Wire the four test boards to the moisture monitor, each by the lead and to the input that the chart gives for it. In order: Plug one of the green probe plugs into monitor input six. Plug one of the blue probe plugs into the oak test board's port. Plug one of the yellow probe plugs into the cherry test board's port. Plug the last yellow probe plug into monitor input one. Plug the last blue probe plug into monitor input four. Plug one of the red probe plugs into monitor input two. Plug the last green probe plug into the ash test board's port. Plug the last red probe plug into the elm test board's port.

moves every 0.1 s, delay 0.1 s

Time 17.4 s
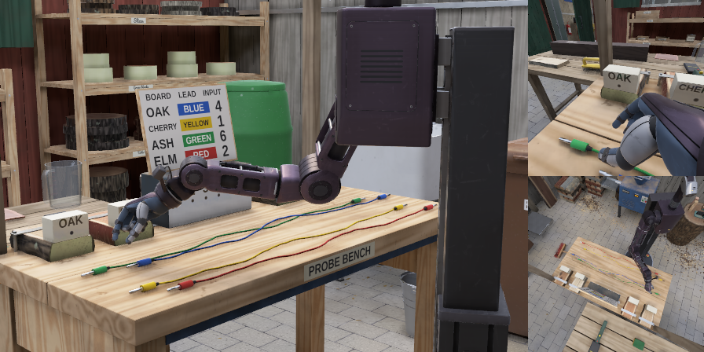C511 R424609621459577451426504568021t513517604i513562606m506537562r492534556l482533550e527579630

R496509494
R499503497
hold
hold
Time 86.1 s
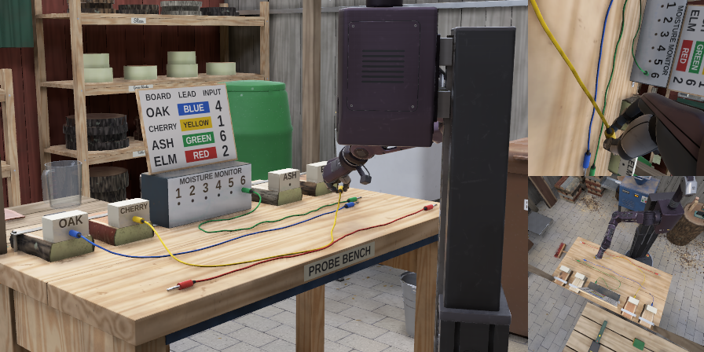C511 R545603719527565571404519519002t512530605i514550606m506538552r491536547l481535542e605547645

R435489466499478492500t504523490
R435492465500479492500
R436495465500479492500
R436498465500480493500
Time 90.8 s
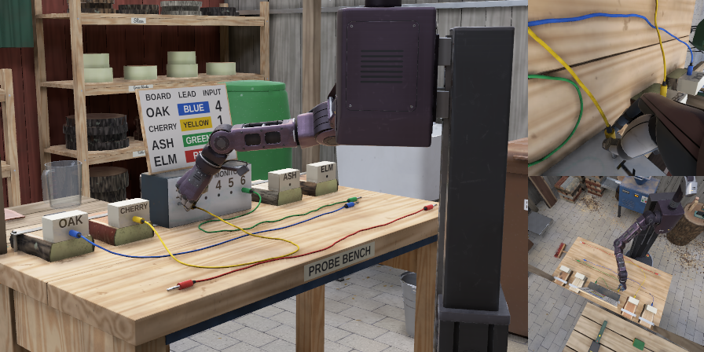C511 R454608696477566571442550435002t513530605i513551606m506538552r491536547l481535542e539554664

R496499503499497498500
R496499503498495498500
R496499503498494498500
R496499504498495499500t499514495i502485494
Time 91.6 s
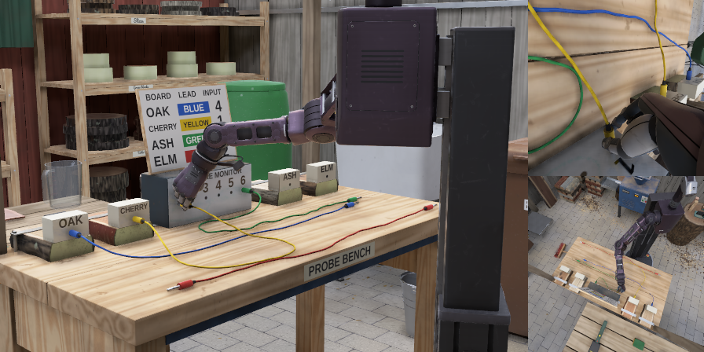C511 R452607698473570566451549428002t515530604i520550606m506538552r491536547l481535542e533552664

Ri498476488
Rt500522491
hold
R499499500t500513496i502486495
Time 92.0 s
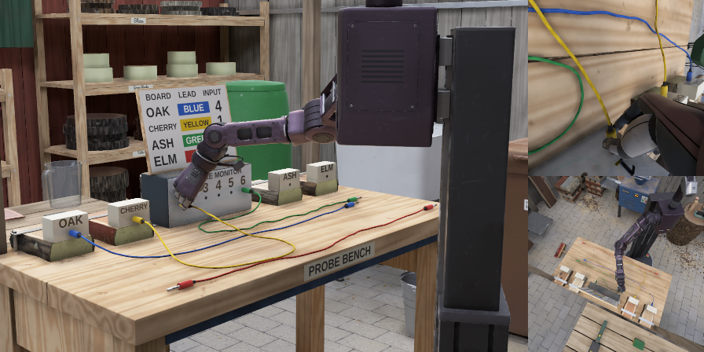C511 R452608698473570566452549427002t514530604i513550606m506538552r491536547l481535542e533552664

R500499499t500501500i500499500
R501499499501501501500t500498500i500502500
R501499498502503501500t500497500i500504500
R502500497502505502500t500494499i500505499m500500502r500500501l500500501
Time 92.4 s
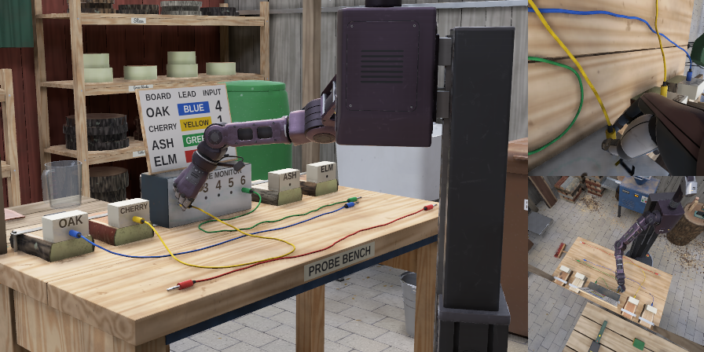C511 R452608698472570566451549428005t514528605i513553606m506538552r491536547l481535542e534552664

R506500494502506502500t499495499m500500503r500499504l500499503
R509500491502506502500t499506500i500494500m499498510r500497509l501498508
R510500489502505502500t499505500i500496500
R508500490i500494500
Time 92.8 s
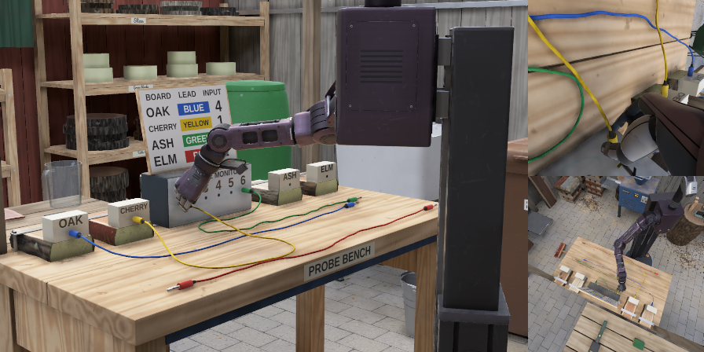C511 R454608696476567570445550433006t513527605i513554606m505537559r491534553l482533548e537553664

R505500494t500505500i501493500
Rt500504500
Rt500504500i501493499
R499499500t500503500i500497499
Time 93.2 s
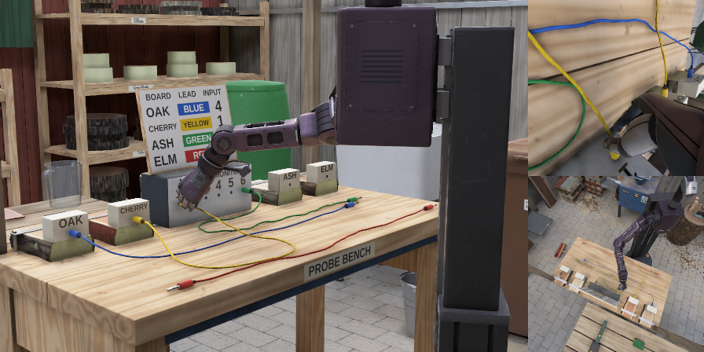C511 R456608694477566571443550435000t513532605i514547606m505536563r491533556l482533550e541553665

R498499502500499500500t500507498i501491497m500500499r500500499l500500499
R496499504499497499500t501514495i503484494m501500497r500500498l500500498
R495499505498495498500t502520491i504478490r500500497
R494499506498495498500t502521490i504477489m500500497l501500498
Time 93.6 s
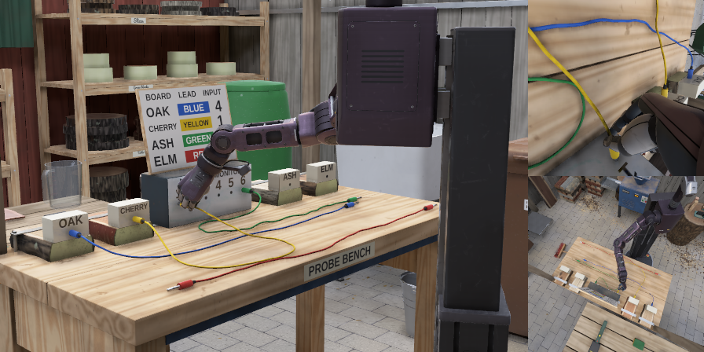C511 R455608695475568569446550432000t515533605i516546606m506536560r491533554l482533549e539553665

R493499506498495498500m500500497r500500498l501501498
R492499506499496499500t501520491r500500498
R492499507m500500497r500500498l500500498
R492499507r500500498l500500498
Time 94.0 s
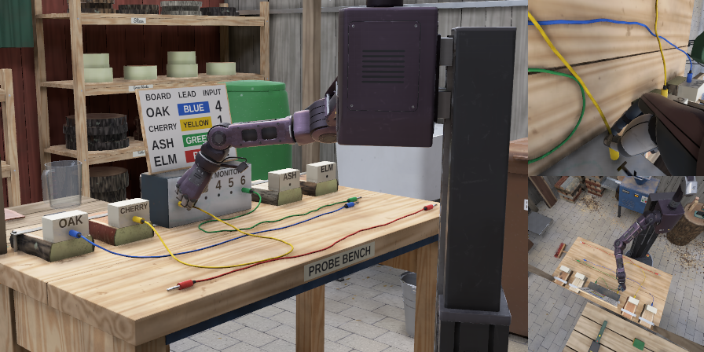C511 R454608696474570567451549429000t514534604i514546606m505536557r492534552l482534547e536552665

R492499506
R491499506m500500498r500501498l500500498
R491498507
R491496505
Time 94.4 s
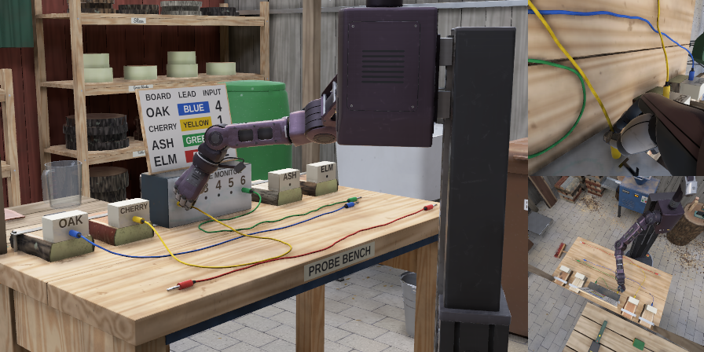C511 R453609698474570566451549428000t518538603i514543605m505536555r492534549l482534545e534552664

Rm500501498r500501498l500501499
hold
hold
R495495502502502502500t497515493r500501499
R498495499503504503500
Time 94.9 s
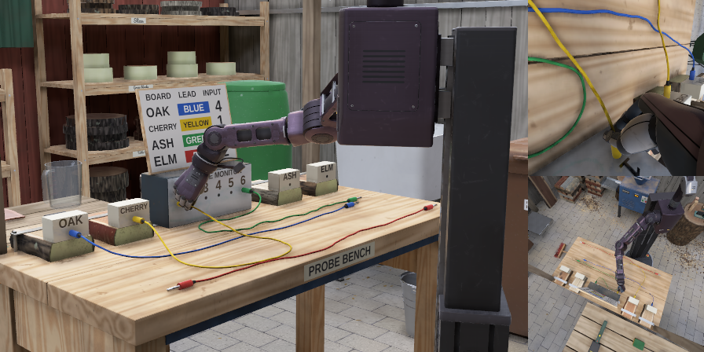C511 R452609698474570566451549428000t518538603i514543605m505537553r492535547l482535543e533552663

R500495496503505503500
R502495494502505503500
R502495494
R501495495501502502500
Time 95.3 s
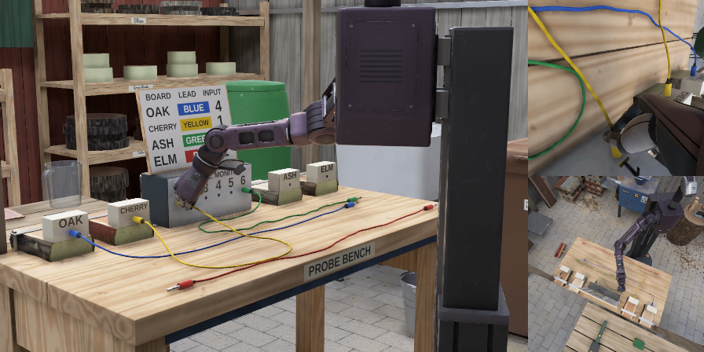C511 R453609698476568569446550432000t518538603i514543605m505537553r492536547l482535543e536553664

R501495495
hold
hold
R501494495t498513494i503484492m500500501
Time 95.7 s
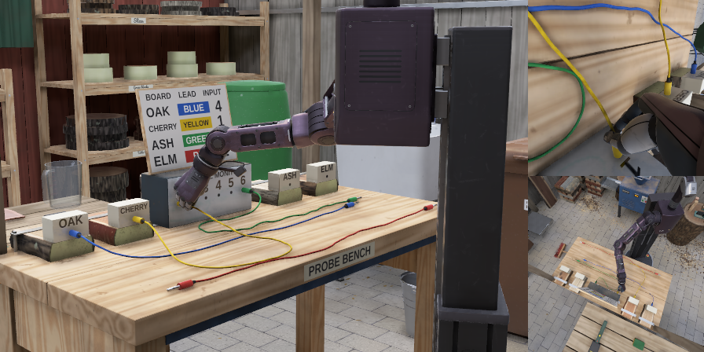C511 R453609698476567570444550434000t516538603i514542605m505537553r492536547l482535543e536553664

Rt497501498i501497497m500499504r500499501l500500502
R501493494t497487501i499512500m500499508r500499505l501498504
R502492493t497483502i498517501m500500508r500498508l500499504
R503490492t497483501i498517501m500500505
R504491491t498490500i499509500l500500501
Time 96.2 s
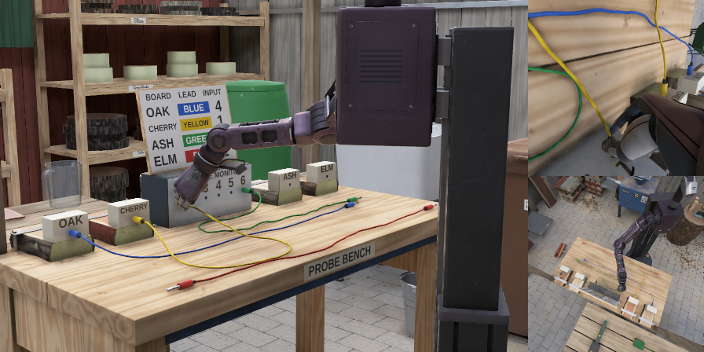C511 R454607696476567570444550434012t513522605i513557605m505537561r492534554l482534547e538553665

R507484487t500497500i500502500m500500501l500500501
R514478484500502500500l500500501
R530478494500510503500t500501500l500500501
R545485509500518507500i500499500l501499502
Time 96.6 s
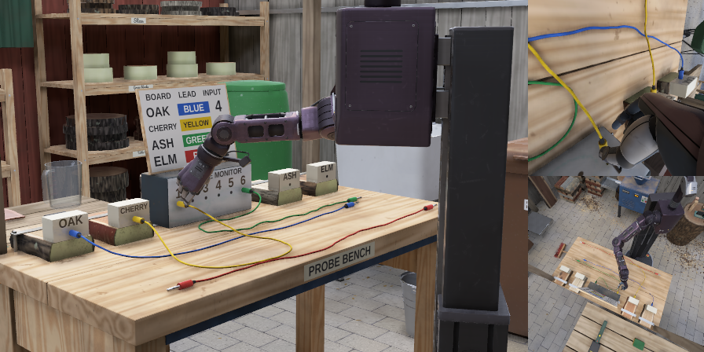C511 R457601692477567571443550435017t513519605i513560605m505537562r492534555l481533548e542551667

R555492524500525509500
R558497532500527510500
R559499536500529511500
R558499536500529511500e543479501
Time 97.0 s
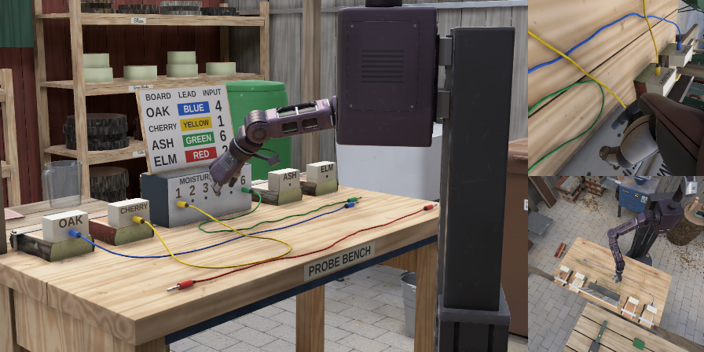C511 R479598701493565576420541457016t513519604i513559605m505537562r492534555l482532550e560542671

R558499536500529510500e541491494
R559500537500529510500e540507486
R561500538501530510500
R562501539501530510500
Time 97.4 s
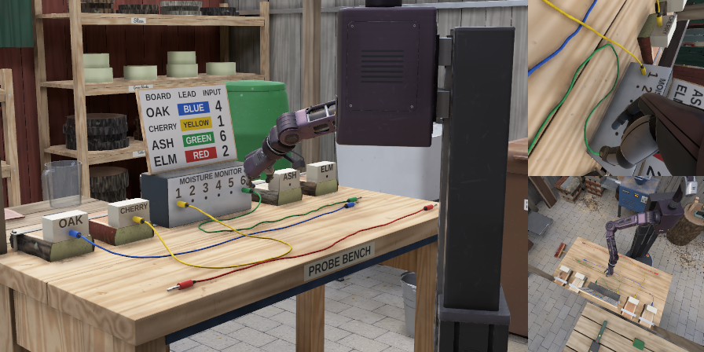C511 R501597715511565575404528490016t513519604i513559605m505537562r492534555l482532550e576538670

R563501539501530510500
R563502538500530510500
R561503537500529509500
R559505536500528509500
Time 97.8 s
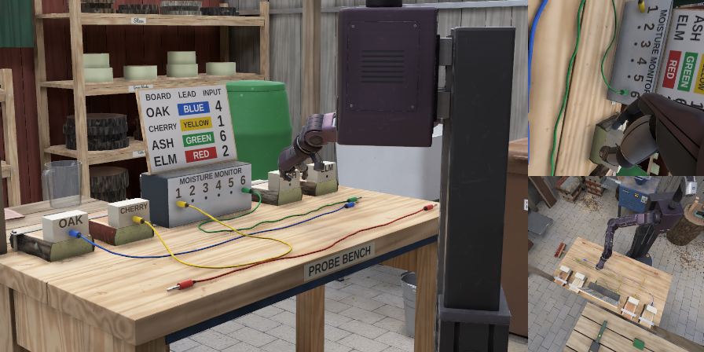C511 R525597730529568567405514527016t513519604i513559605m505537562r492534555l482532550e587545661

R555511534500526508500
R550518530500523507500
R544525526500519506500
R538529522500516505500
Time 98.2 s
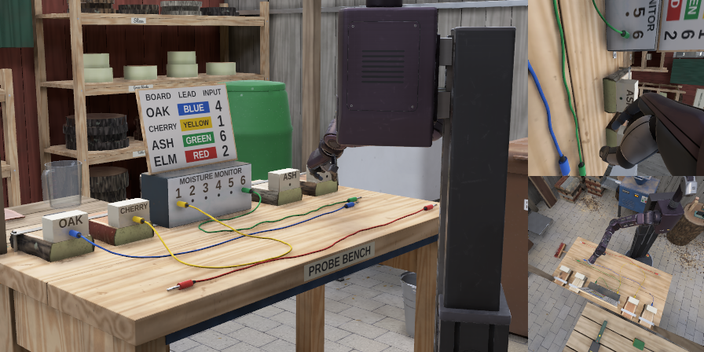C511 R546601743542572556417504556016t513519604i513559605m505537562r492534555l482532550e589550657

R530528517499512504500
R521522511499509503500
R511513505
R504505500500502500500
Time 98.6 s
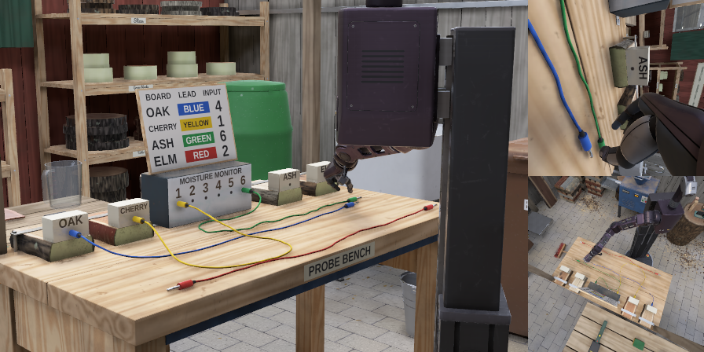C511 R557610749545574549426500568016t513519604i513559605m505537562r492534555l482532550e585555656

hold
R499500498
hold
R500503500
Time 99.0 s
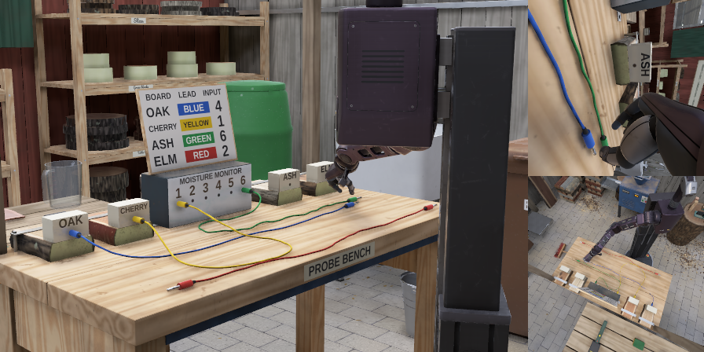C511 R557611749546574549427500568016t513519604i513559605m505537562r492534555l482532550e584555656

R501508501
R503514503
R504519503
R503518503
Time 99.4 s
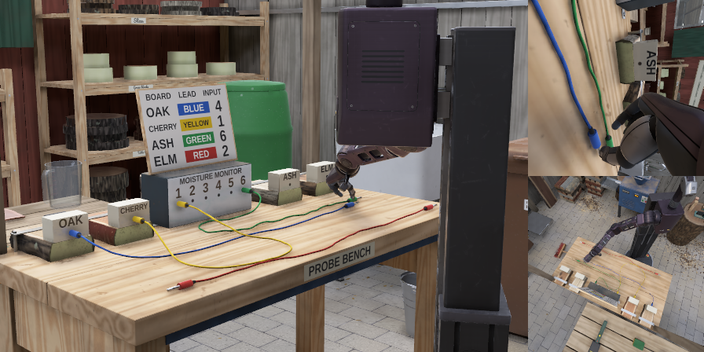C511 R559616750546574549427500568016t513519604i513559605m505537562r492534555l482532550e581557657

R501515501
R500511500
R500508499
R500504499
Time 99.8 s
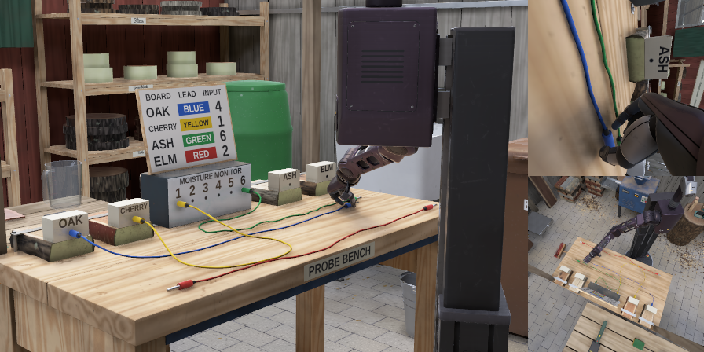C511 R559621751546574549427500568016t513519604i513559605m505537562r492534555l482532550e577558657

R499501499
hold
hold
Rt501505500i500496500
hold
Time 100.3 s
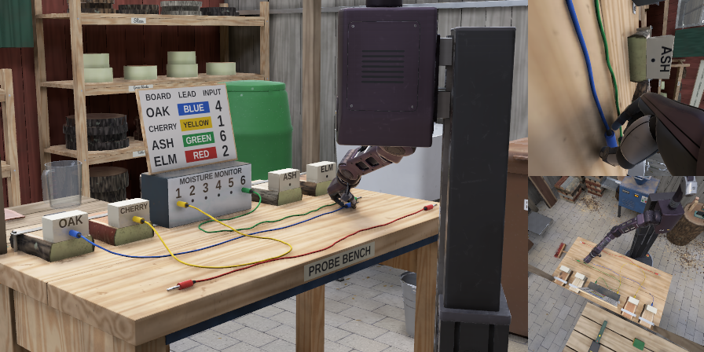C511 R559621751546574549427500568016t512519604i513559605m505537562r492534555l482532550e576558658

Ri500495500
Rt501504500i501494500
Rt501504500i501494500
R500501498t501504500i501493500
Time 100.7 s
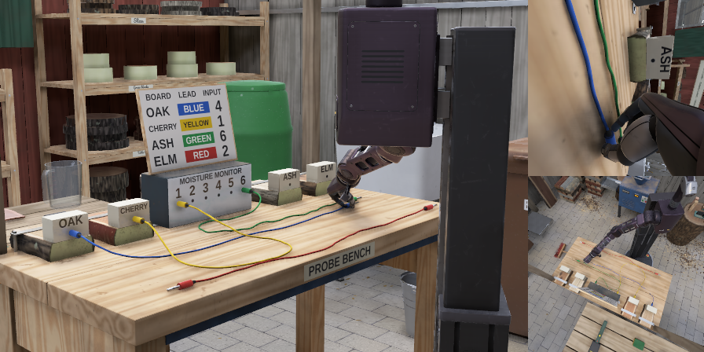C511 R559621751546574549427500568010t512524604i512556606m505537562r492534555l482532550e576558658

Rt500504500i501492499
Rt500504500i501492499
Rt500504500i501491499
Rt500504499i501493498
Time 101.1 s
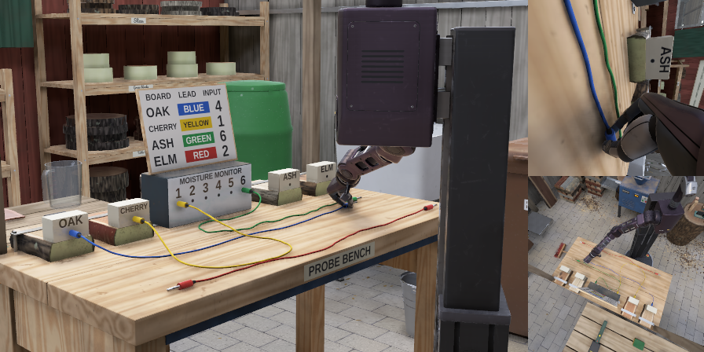C511 R559621751546574549427500568004t512528605i513552607m505537562r492534555l482532550e576558658

Rt502512496i503485495m500500498r500501498l500501499
Rt502520492i504478490m500500497r500500497l500500498
Rt503521491i505476489
Rt502521491i504474488m500500497r500500498l501500498
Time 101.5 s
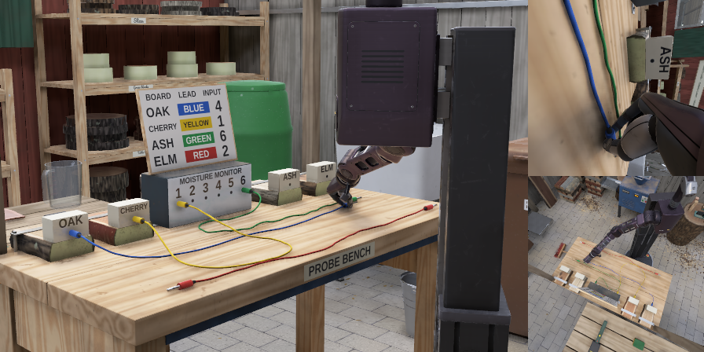C511 R559621751546574549427500568001t513530604i513550606m505537560r492534553l482533548e576558658

Rr500500498l501501498
Rm500500497r500500498
Rr500500498l500500498
hold
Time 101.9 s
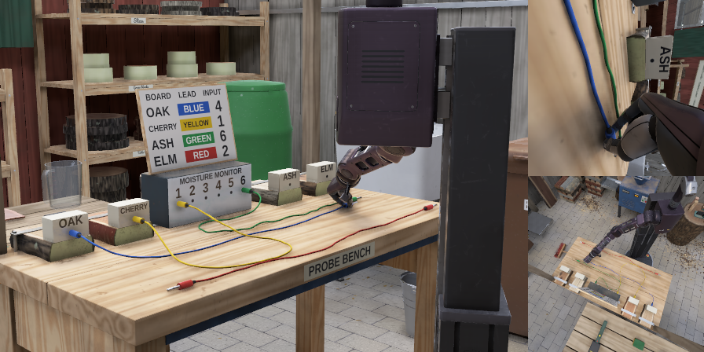C511 R559621752546574550427500568001t512530604i514550606m506537557r492534551l483533546e576558658

Rt503521491m500500498r500500498l500500498
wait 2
Rm500500498r500501499l500501499
R501501497
R501498497
R499492497
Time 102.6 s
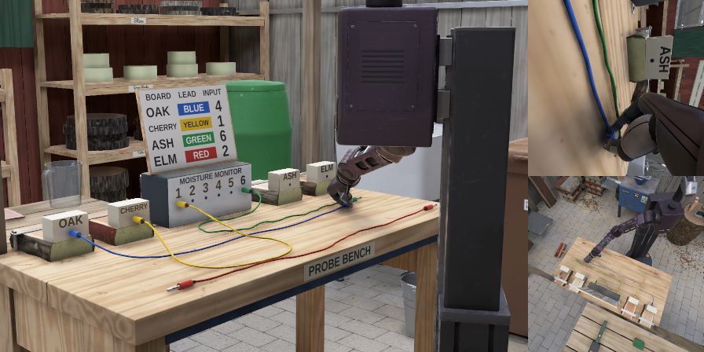C511 R559621751546574549427500568001t512530604i514550606m506537553r492534548l482534544e576558658

R493482493500496498500m500501499r499501499l500501499
R485473488500491495500t503515495i502481493
R475473480500483490500t503509497i501487495
R466477474501478487500t503512496i500484494r500501499
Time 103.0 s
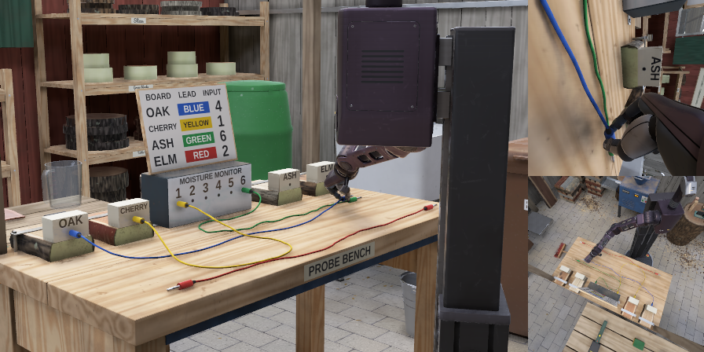C511 R556614749545572552422503563002t512530604i517550607m506538552r491535547l482535543e582556657

R460481470501475485500t503515495i499482493
R458482468500475485500t503518493i502481492
R458483468500474485500t503520492i504480491
R459484468500474485500t503523491i504478490
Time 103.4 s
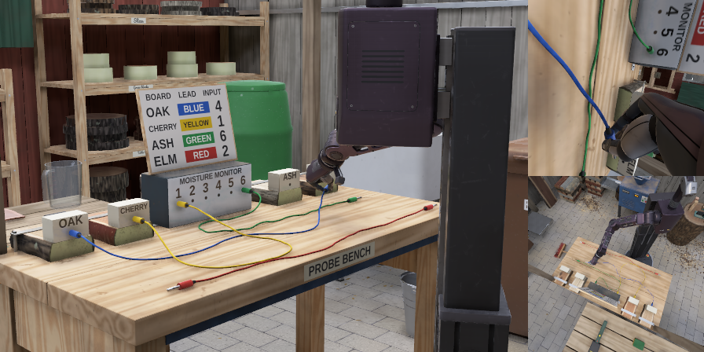C511 R539605737538563568407522531003t514528605i513549606m506538552r492536547l482535543e589547659

R459487468500475485500t503523490i505477489
R458489468500475485500
R457491468500475485500
R457494468500474485500e475469523
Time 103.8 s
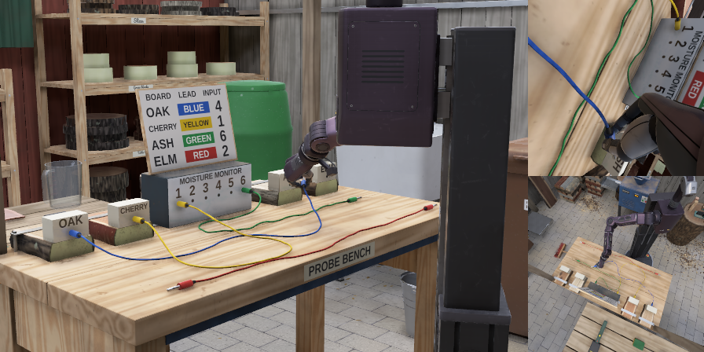C511 R525601727527557578408538504002t514529604i513549606m506538552r492536547l482535543e588539664

R455497467500474485500
R456500467500475485500
R460501471500478487500e460473518
R467501476500482489500e470490510
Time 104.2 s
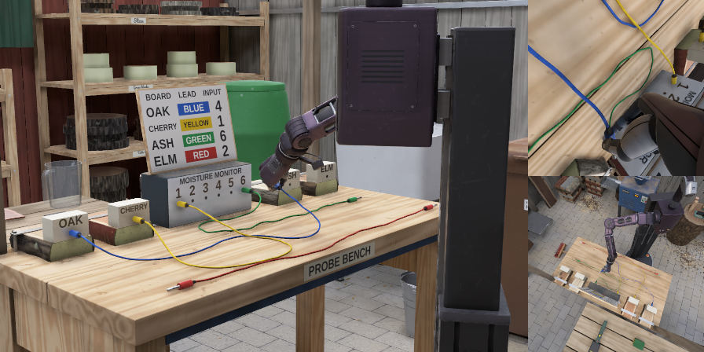C511 R507600715510553584421556475002t514529604i513549606m506538552r492536547l482535543e576528672

R471501480500484490500e484513501
R468507485500483490500
R462512492500481489500
R462516502500484491500
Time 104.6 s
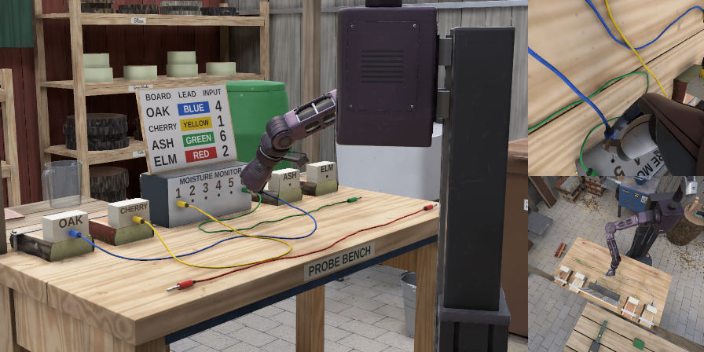C511 R495602709498552586437566459002t514529604i513549606m506538552r492536547l482535543e568531674

R468517511500488494500
R477515514500492496500
R485511512500495498500t502522491
R492506506500497499500
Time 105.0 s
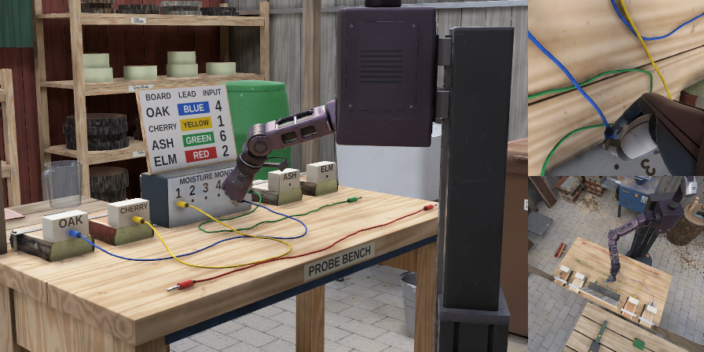C511 R483608713490553584450571450002t514529604i513549606m506538552r492536547l482535543e557543671

Rt500517494i503483493
Rt500510497i502489496
Rt500511496
hold
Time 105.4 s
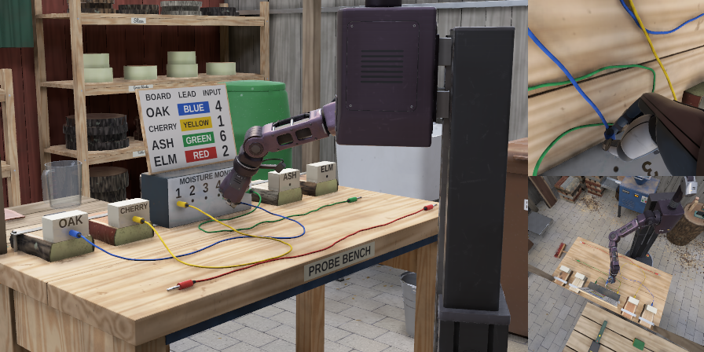C511 R482610714489553584451571449003t513528605i513549606m506538552r492536547l482535543e555546670

R500498500i502488496
R499498502
R498497503
R498497503
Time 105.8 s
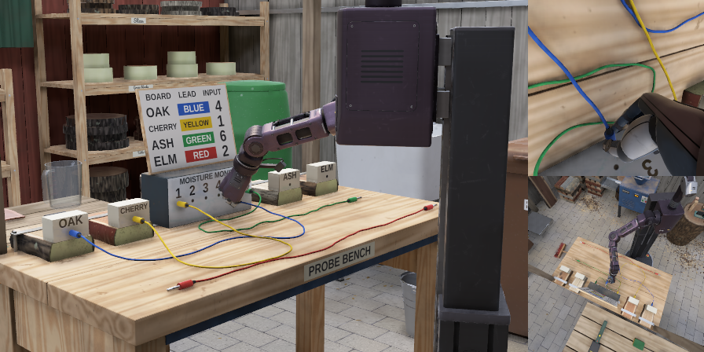C511 R482609715489553584451571449003t513528604i513550606m506538552r492536547l482535543e555545670

R498496503500501499500
R498496503
R497497503
R497498503
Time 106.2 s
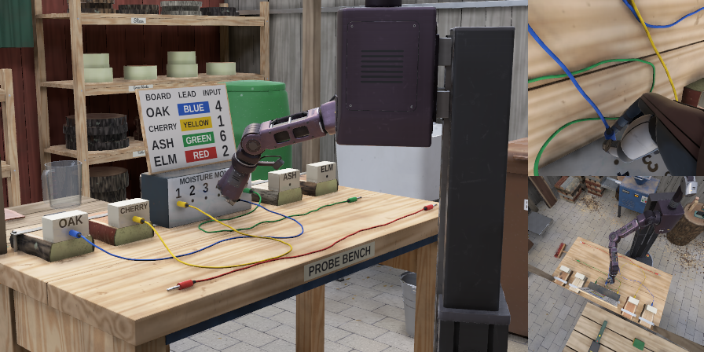C511 R481608717490553584451571449003t513528604i513550606m506538552r492536547l482535543e553545670

R497498503499500500500
R497499503
R496499503
R496499503
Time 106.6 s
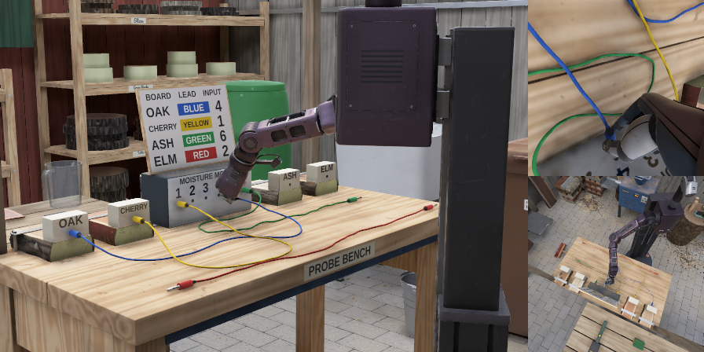C511 R480608718490554584451570449003t513528604i513550606m506538552r492536547l482535543e551546670

R496499503
R496499503
R496499503500499499500
R496499503499498498500
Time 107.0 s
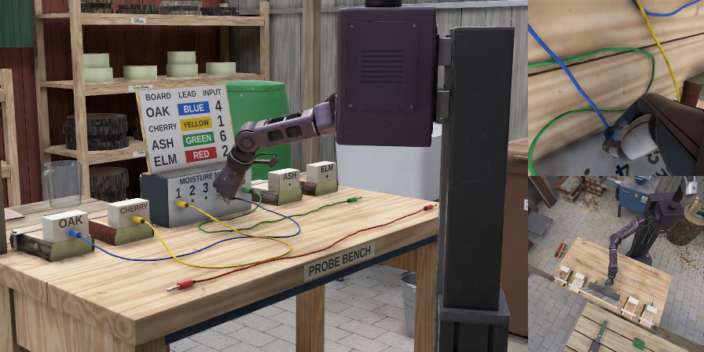C511 R478608720490554584451570448003t513528604i513550606m506538552r492536547l482535543e549547670

R496499503498496497500
R496499503497496497500
R496498503497496497500t501512496i502487495
R496498504498496498500t501515495i503484494
